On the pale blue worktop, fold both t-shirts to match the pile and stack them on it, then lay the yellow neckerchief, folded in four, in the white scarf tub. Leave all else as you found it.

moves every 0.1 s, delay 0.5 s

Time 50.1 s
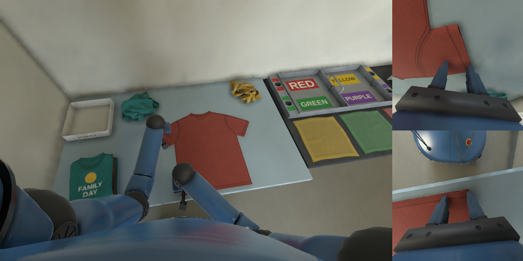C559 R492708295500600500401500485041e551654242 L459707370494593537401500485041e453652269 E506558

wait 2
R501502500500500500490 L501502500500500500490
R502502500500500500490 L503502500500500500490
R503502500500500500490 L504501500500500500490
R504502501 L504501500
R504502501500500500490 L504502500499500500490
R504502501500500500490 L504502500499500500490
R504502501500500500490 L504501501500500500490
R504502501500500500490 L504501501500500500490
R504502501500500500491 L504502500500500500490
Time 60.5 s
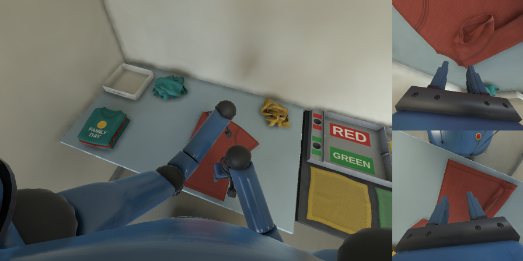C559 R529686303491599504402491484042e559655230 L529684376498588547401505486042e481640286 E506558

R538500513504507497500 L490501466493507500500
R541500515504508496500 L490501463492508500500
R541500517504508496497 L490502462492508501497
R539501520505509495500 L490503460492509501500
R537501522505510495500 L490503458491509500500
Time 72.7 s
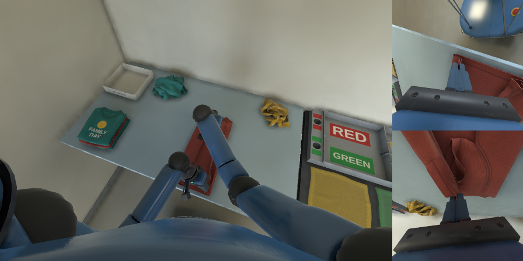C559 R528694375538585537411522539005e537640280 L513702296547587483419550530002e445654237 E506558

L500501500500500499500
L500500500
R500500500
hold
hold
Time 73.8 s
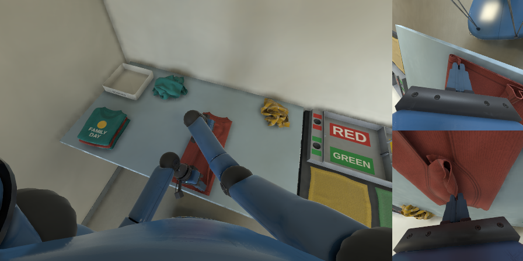C559 R524702377541583537412526540005e534637284 L511705297555581480424559528002e445654236 E506558

R494501498503498508500 L496501501505500513500
R495501498503498506500 L496502501504500512500
R497501499502498504500 L497502501503500509500
R495501500502499505500 L496502502504500509500
R492501501503499506500 L494502502504500511500
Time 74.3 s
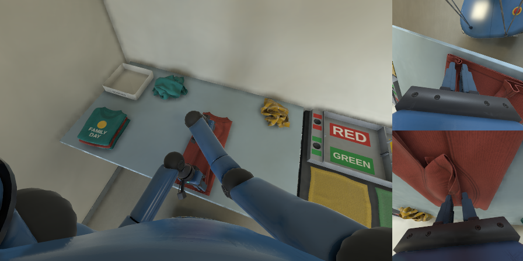C559 R522703376535585540410520539024e535639282 L510705297542589484416545531023e445654237 E506558

R489501501503498506500 L493502502504500512500
R487501501503498506500 L491502503504500512500
R482500504503498505500 L485501505503500509500
R477500506503498504503 L479500507502500506503
R479499505502499504500 L476499509502500503500
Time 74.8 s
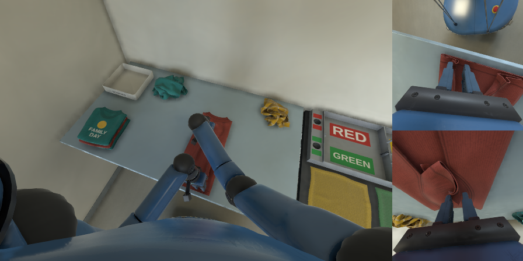C559 R519704376525586545407508537024e538642278 L508706298523597492409524534023e445654240 E506558

R485498503501499504507 L476498510502500501507
R493493501499499503500 L478493510503500499500
R499487499497499502512 L482488511503500498510
R502482497497500501500 L485483511502500497500
R503478497497500501503 L488480511502500497503
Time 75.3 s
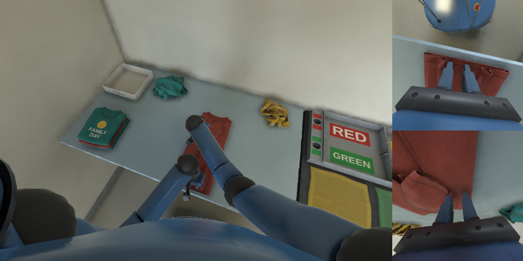C559 R510704378516585550406498534024e536642278 L500706301509600497407509535023e445655241 E506558

R504477497497500501500 L491478510503500498500
R505476498497500501503 L493477510502500498503
R505478497 L495479509501500498500
R505481498499500500500 L497483507501500498500
R505486498498500500500 L499487504501500499500
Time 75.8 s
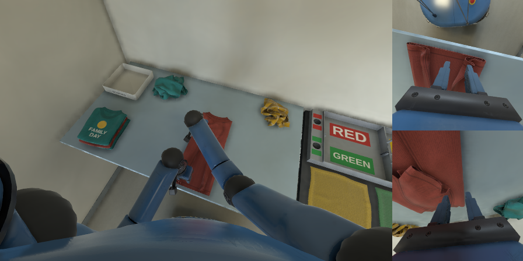C559 R508696377512588547406495533039e536641278 L489699308513599501407512535038e445654237 E506558

R504490499 L499491503
R501495499 L500495502
hold
R500500500
hold
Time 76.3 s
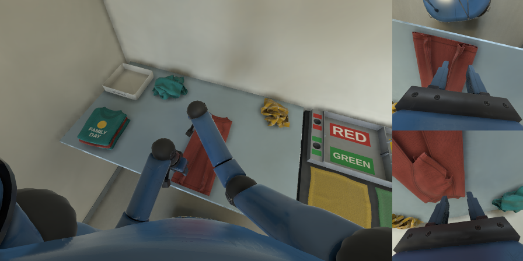C559 R511685376511590543406495533042e538641279 L486689312517599504408514535041e447654239 E506558

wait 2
B502504496
B506515483
B512529467
L497501502500500499500 B518541453
B521547447
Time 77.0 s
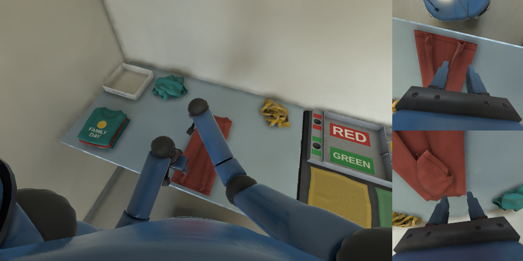C559 R511684376511590543406495534042e538641279 L486687312516599504407514535041e447655240 E506558

L496501502 B522548446
B519541452
B513530464
B506514482
hold
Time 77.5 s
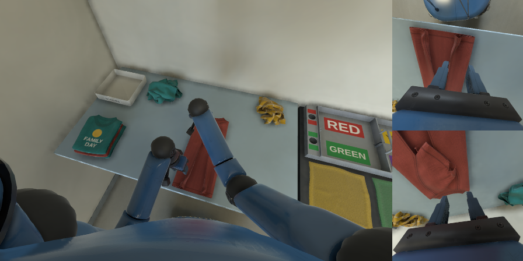C559 R511684376510590543406495533042e535642280 L486687313516599505407514535041e444655243 E506558

hold
hold
hold
hold
hold
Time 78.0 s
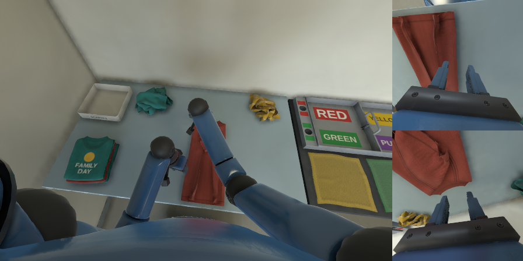C559 R512684375511590542406496534042e539641277 L487688311517598504408515535041e449654238 E506558

hold
hold
hold
R501499498
R503500494499496499500 L498500499500502501500
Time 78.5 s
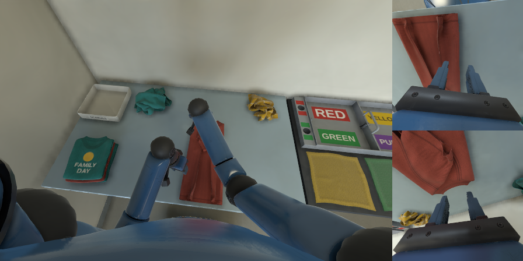C559 R511684376511590543406495533042e538641279 L486688312517598505408514535041e447654239 E506558

R507501488498492498500 L497500498501505502500
R511501481496489497500 L496500496501508502500
R514500476495486497500 L496499494501510503500
R515501474495485496500 L497499494501511503500
R514501473496485496500 L497500494501511503500
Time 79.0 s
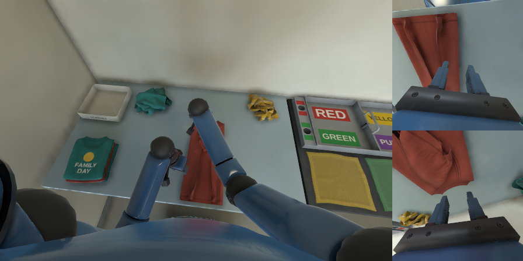C559 R511684376510590543406495533042e538642278 L486687312517599505408514536041e447654239 E506558

R513501474495485496500 L496500494502510503500
R512502474495485496500 L497500494502510504500
R512502474495485496500 L497500494501511504500
R511501473495485496500 L498499495501511503500
R510501473495485496500 L498499494501510503500
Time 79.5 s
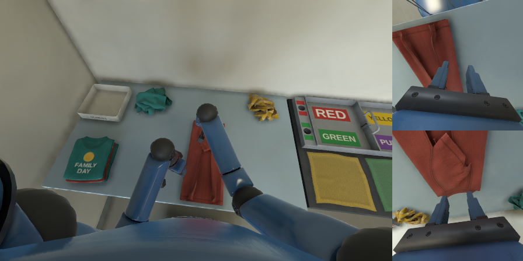C559 R518684364506592538400503509042e544648268 L484687310513599504415509551041e446654238 E506558

R509502473495485496500 L498500494501510503500
R508502473495485496500 L498500494501510503500
R507501473495485496497 L498500494502510504497
R505501472495485496500 L499500494502511504497
R504502472495485496500 L499500494501511503500
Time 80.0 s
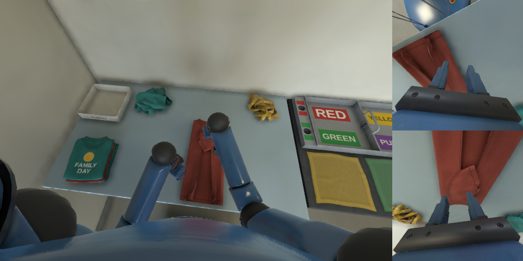C559 R524685350503595531402509482042e549651260 L483687307507600505425502566041e445654236 E506558

R503502473495485497500 L499500493500511502500
R502501473496485498500 L500500492499512501500
R501501472496484499500 L502500493499513500500
R501502472496484499500 L503500493499513500500
R501502472496485499500 L504501492499512501500
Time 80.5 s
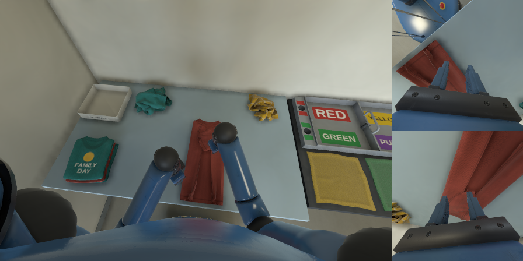C559 R528686335502597523413513453042e552654250 L482687303502600507440496580038e443654234 E506558

R501502472496485499500 L505501492499512501500
R501502472496484498500 L506501492498513501500
R501502471496484498500 L506501492498513500500
R500502471496484499500 L507501492499513500500
R499502471496484499500 L508501492499512501500
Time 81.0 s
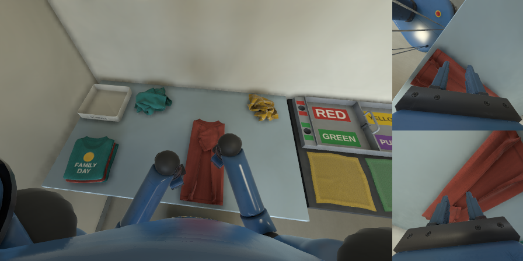C559 R529687318500599515433511426039e557655237 L482688299501600505463496593038e441653232 E506558

R499502471496484499500 L508501491499512501500
R499502471496485499500 L508501492499513500500
R499502473496486499500 L508501492499512500500
R499502477497488499500 L508501493499509500500
R499502483498491499500 L506501495499507500500
